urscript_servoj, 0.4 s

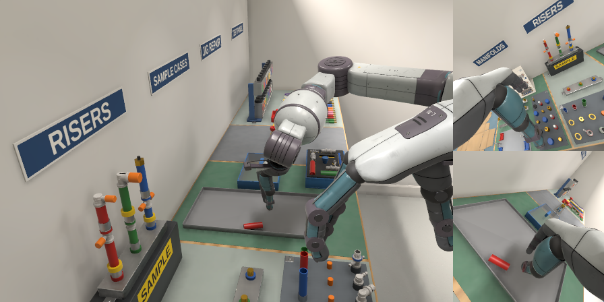R joints 119 41 -105 107 69 -106 144, 697 -220 86, -2 4 -100, 20 -98 -5, 10, tips 21 36 153, 23 80 155, 8 54 92. L joints 89 69 -19 119 78 -106 35, 584 419 444, 0 0 -100, -100 0 0, 119, tips 22 14 152, 30 -130 154, 6 -130 154. Torso joints 458. Base. Camera 723 760 714, 9 -91 -41, -100 -7 -6
servoj([2.0711, 0.7150, -1.8301, 1.8697, 1.2118, -1.8452, 2.5107]) # right
rq_move(233) # right
set_thumb([0.021, 0.036, 0.153]) # right
set_index([0.023, 0.080, 0.155]) # right
set_middle([0.008, 0.054, 0.092]) # right
servoj([1.5550, 1.2104, -0.3371, 2.0699, 1.3534, -1.8542, 0.6117]) # left
rq_move(0) # left
set_thumb([0.022, 0.014, 0.152]) # left
set_index([0.030, -0.130, 0.154]) # left
set_middle([0.006, -0.130, 0.154]) # left
set_torso([0.458])
set_base([0.000, 0.000, 0.0000])

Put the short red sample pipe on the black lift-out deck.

servoj([2.0217, 0.6487, -1.8241, 1.7915, 1.2205, -1.8425, 2.5964]) # right
servoj([1.5530, 1.2181, -0.3409, 2.0703, 1.3587, -1.8438, 0.6127]) # left
set_torso([0.459])
set_base([0.000, 0.000, -0.0004])
